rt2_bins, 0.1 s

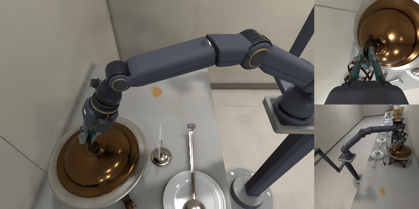R 777 196 311, 52 15 -84, -75 -39 -54, 11. Camera 550 467 773, 7 -64 -76, -100 -5 -5

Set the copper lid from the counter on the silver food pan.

0 128 128 127 128 128 128 186
